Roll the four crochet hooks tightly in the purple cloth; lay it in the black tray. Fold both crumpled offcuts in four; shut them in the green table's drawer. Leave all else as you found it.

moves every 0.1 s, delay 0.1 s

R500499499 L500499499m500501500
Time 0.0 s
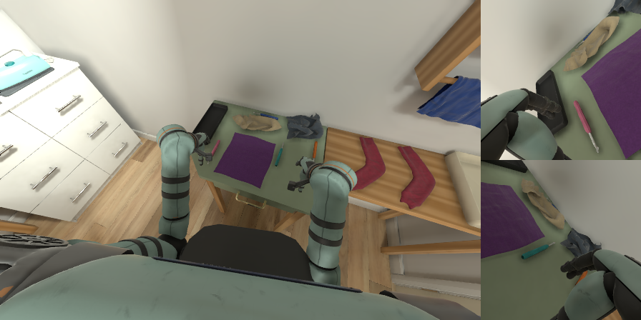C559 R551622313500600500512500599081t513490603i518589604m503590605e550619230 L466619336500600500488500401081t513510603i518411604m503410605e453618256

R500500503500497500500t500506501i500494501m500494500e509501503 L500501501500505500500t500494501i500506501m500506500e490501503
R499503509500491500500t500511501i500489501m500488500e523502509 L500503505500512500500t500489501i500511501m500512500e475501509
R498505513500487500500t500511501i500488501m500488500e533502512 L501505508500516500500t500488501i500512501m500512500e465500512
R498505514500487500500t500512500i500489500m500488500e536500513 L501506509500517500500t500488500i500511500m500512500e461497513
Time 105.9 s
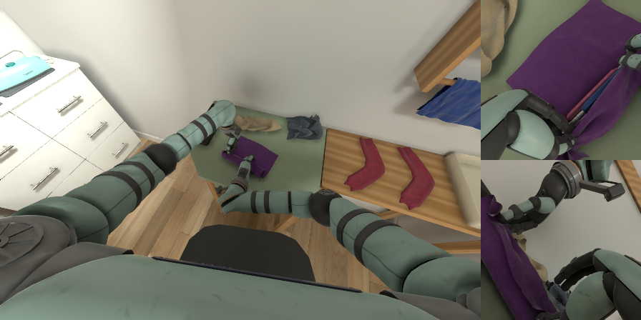C559 R510645337538572558518433572040t513513604i518565605m504566605e557600280 L487646354473577442454437438000t513465603i518454604m503454603e445587306

R502498500m500495500
R501500498t500504500i500496500m500495500
Ri500496500m500495500
R500500498t500503500m500495500
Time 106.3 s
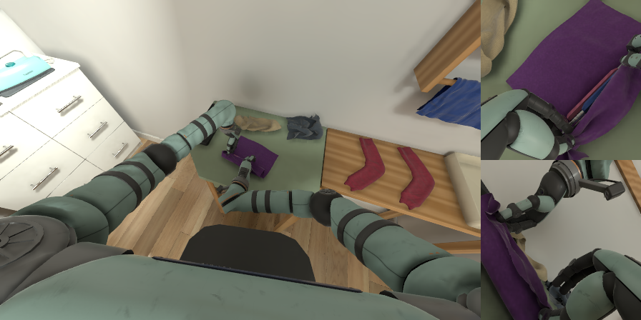C559 R511645337538572558518433572028t513519604i518559605m504559605e557600280 L487646354473577442454437438000t513465603i518454604m503454603e445587306

R500500497t500504500i500496500m500495500
R500501497m500495500
Rt500504500i500496500m500495500
R500500498t500504500i500496500m500495500
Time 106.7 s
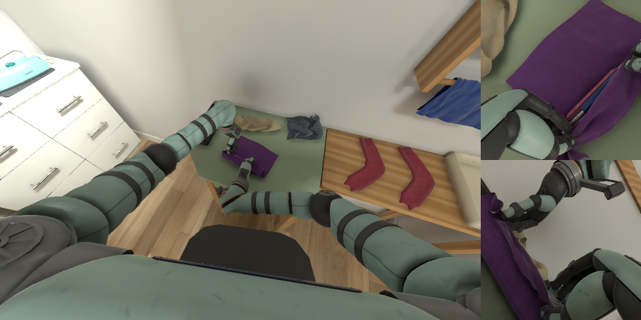C559 R511646336538572558518433572019t513522604i518555605m504553605e557601279 L487646354473577442454437438000t513465603i518454604m503454603e445587306

R500500497t500504500i500496500m500495500
R500500497t500504500i500496500m500495500
R500500497t500504500i500496500m500495500
R501501497t500504500i500496500m500495500
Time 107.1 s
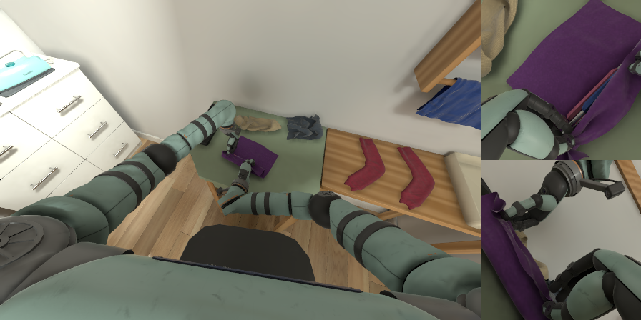C559 R510646336538572558518433572009t513527604i518550605m504547605e557601279 L487646354473577442454437438000t513465603i518454604m503454603e445587306

Rt500504500i500496500m500495500
R500500498t500504500i500496500m500495500
Rt500504500i500496500m500495500
Rt499504500i500495500
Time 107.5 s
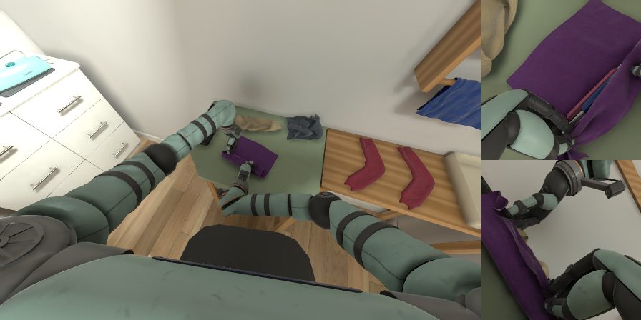C559 R510647335538572558518433572000t513531604i518546605m504541606e557602278 L487646354473577442454437438000t513465603i518454604m503454603e445587306

Rt499505500i500495500
Rt500505500i500495499
Rt500506499i500495498m500498499
Rt500508499
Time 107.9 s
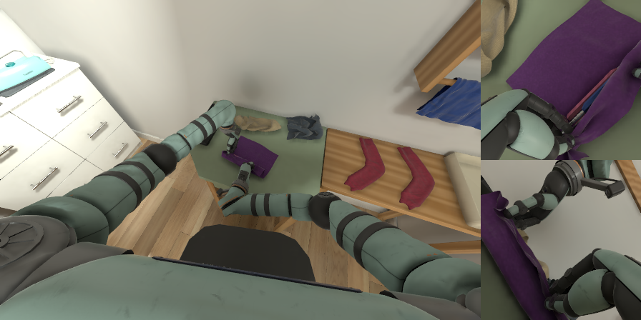C559 R510647335538572558518433572000t513533605i518542606m503540606e557602278 L487646354473577442454437438000t513465603i518454604m503454603e445587306

Rt500506498m500497498
Rt501510496i499494498m500496498
Rt501514494i498491496m501494497
hold
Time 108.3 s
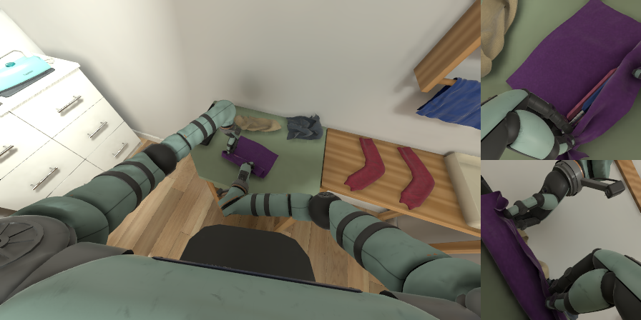C559 R510647335538572558518433572000t512535605i518542605m503539606e557602278 L487646354473577442454437438000t513465603i518454604m503454603e445587306

Ri499492497
hold
hold
hold
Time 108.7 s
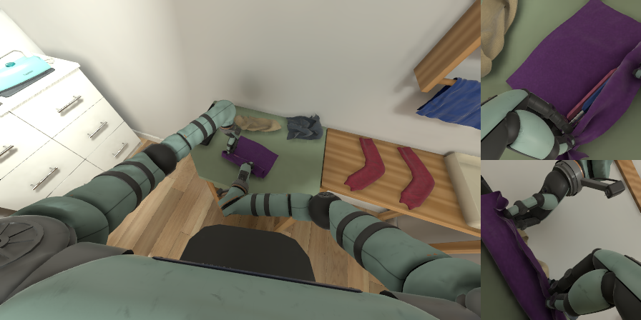C559 R510647335538572558518433572000t513534605i518541605m504539606e557602278 L487646354473577442454437438000t513465603i518454604m503454603e445587306

hold
hold
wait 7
R501496499495499503500
R502494500490499506500
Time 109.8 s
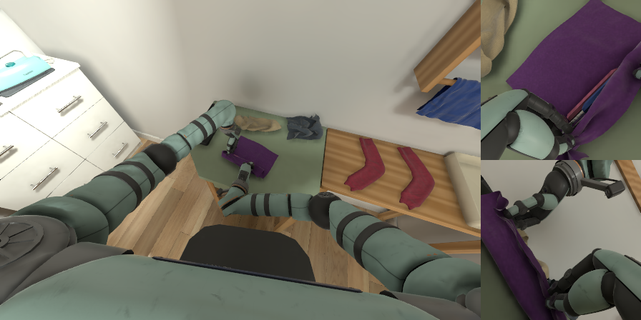C559 R510647335537573557518434573000t513534605i518541605m504539606e557602278 L487646354473577442454437438000t513465603i518454604m503454603e445587306

R502494501488499507500e515491511
R502493501488499507500e514490512
R502493501487499507500
R502493502487499508500
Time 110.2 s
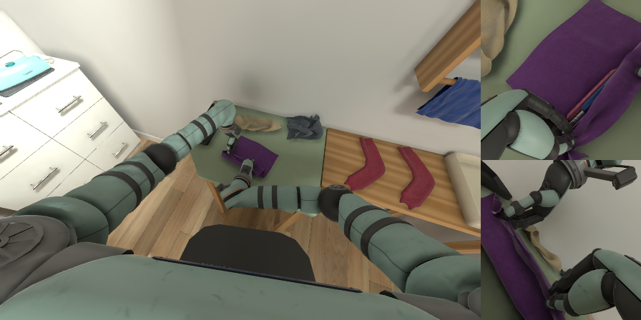C559 R511645335528586543523450584000t513535605i518541605m504539606e563599282 L487646354473577442454436438000t513465603i518454604m503454603e445587306

R502493502488498508500
R502494502488498507500
R502494503488498507500
R503494503488498508500e513486510
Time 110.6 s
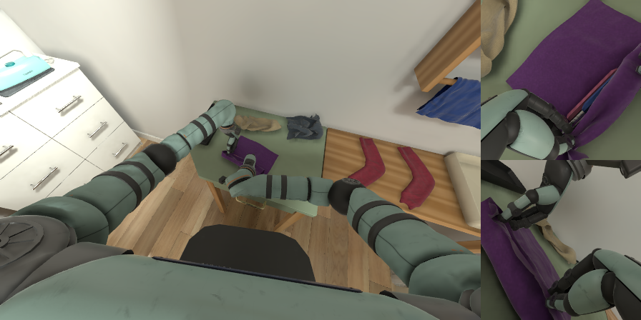C559 R511643336517595527525470592000t513535605i518541605m504539606e569595285 L487646354473577442454437438000t513465603i518454604m503454603e445587306

R503494503488498508500
R502494503488498507500
R503494503488498507500
R503494503489498507500
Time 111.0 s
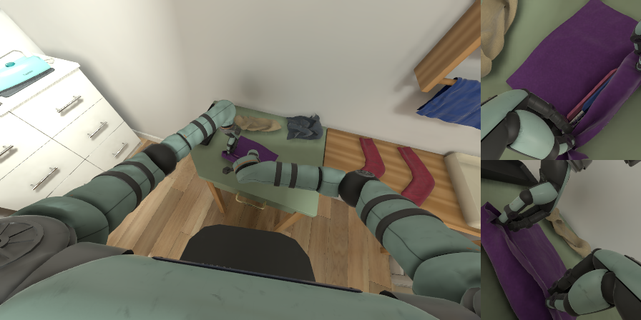C559 R512642337506599509524490597000t513535605i518541605m504539606e574590288 L487646354473577442454437438000t513465603i518454604m503454603e445587306

R501496502493498505500
hold
hold
hold
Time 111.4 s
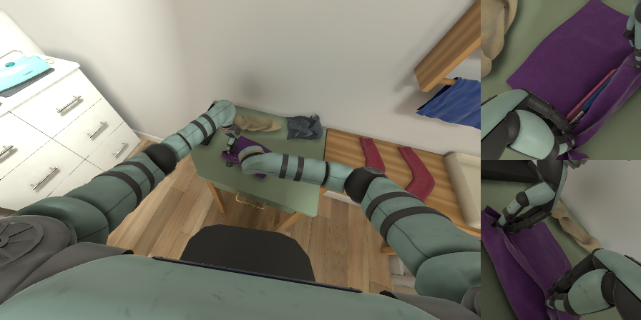C559 R512641338500600500522500597000t513535605i518541605m504539606e577588290 L487646354473577442454436438000t513465603i518454604m503454603e445587306

hold
hold
hold
hold
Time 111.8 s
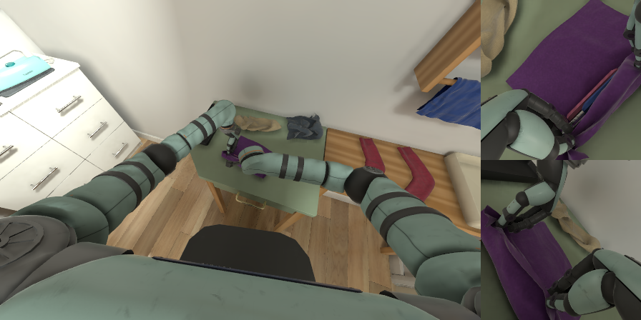C559 R512641338500600500522500597000t513535605i518541605m504539606e577588290 L487646354473577442454437438000t513465603i518454604m503454603e445587306

hold
hold
hold
hold
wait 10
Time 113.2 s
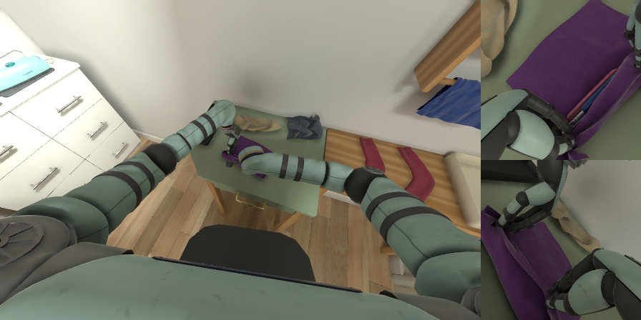C559 R512641338500600500522500597000t513535605i518541605m504539606e577588290 L487646354473577442454437438000t513465603i518454604m503454603e445587306

hold
hold
hold
hold
hold
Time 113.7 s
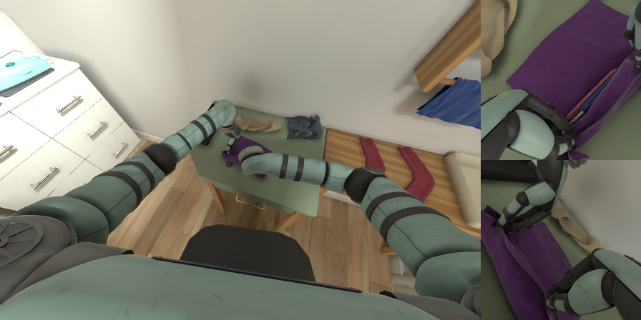C559 R512641338500600500522500597000t513535605i518541605m504539606e577588290 L487646354473577442454437438000t513465603i518454604m503454603e445587306

hold
hold
hold
hold
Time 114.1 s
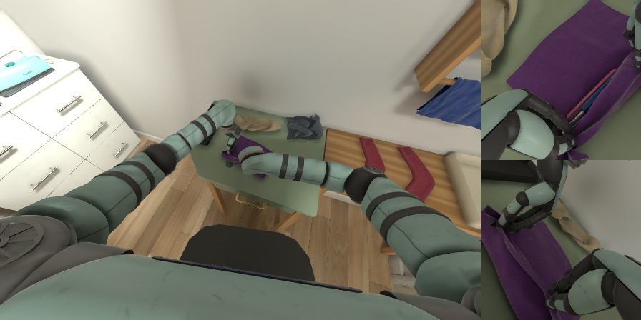C559 R512641338500600500522500597000t513535605i518541605m504539606e577588290 L487646354473577442454437438000t513465603i518454604m503454603e445587306

hold
hold
hold
hold
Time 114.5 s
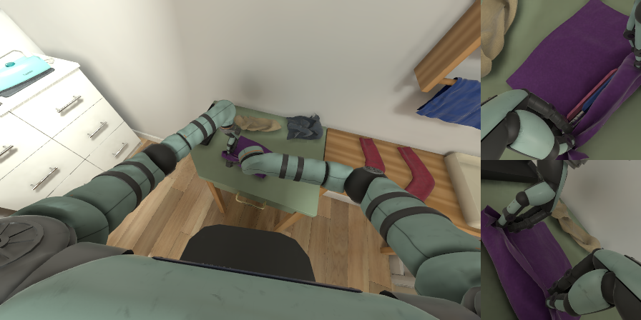C559 R512641338500600500522500597000t513535605i518541605m504539606e577588290 L487646354473577442454437438000t513465603i518454604m503454603e445587306

hold
hold
hold
hold
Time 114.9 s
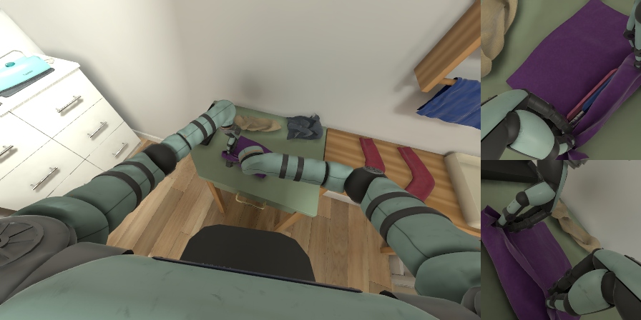C559 R512641338500600500522500597000t513535605i518541605m504539606e577588290 L487646354473577442454437438000t513465603i518454604m503454603e445587306

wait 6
L500497499
L501495500t501497499i499502499m500497501
L501494500t500509501i500491501m500489502
L501495500t500520502i500482501m500483502
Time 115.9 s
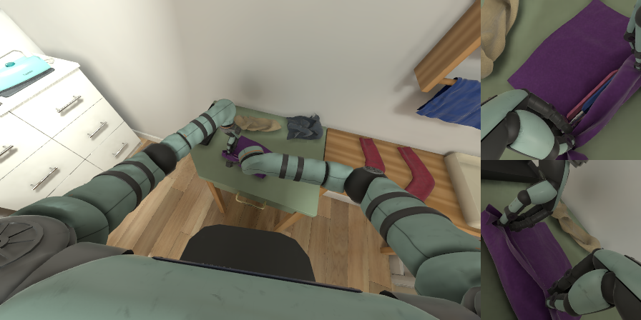C559 R512641338500600500522500597000t513535605i518541605m504540606e577588290 L487645354473577442454437438000t513465603i518454604m503453604e445587306

L501495501t500521502i500482501m500486501
L502496502t500515501m500489500
L502496502
L503495502m500497500
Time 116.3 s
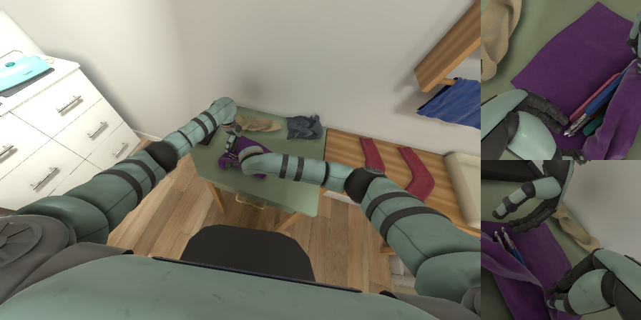C559 R512641338500600500522500597000t513535605i518541605m504539606e577588290 L488644355473577442454436438037t513485605i518435605m503436605e446586307

L505493505
L506490508501500499500
L503488504506502497500
L499487497510503495500
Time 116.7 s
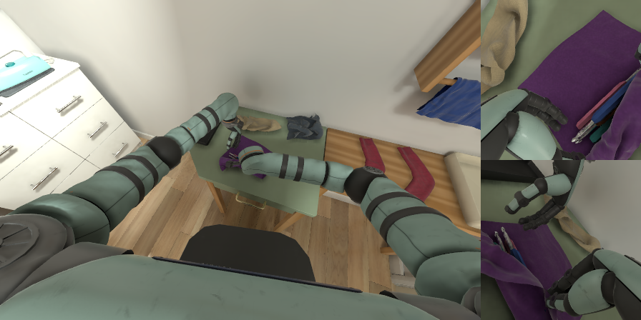C559 R512641338500600500522500597000t513535605i518541605m504539606e577588290 L490641358474578443453438437040t513487605i518435605m503434605e449583309

L497486493512504494500
L496486493513504494500
L497486494512504494500
L498487494512503494500
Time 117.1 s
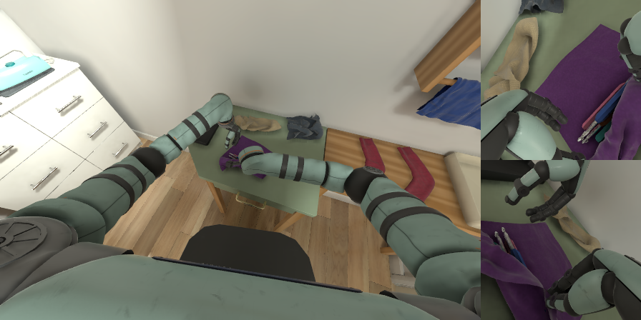C559 R512641338500600500522500597000t513535605i518541605m504539606e577588290 L489636357478589461444455430040t513487605i518435605m503434605e438589305

L498492492513502493500
L497496489513502491500
L496498488513502490500
L496499488514501490500
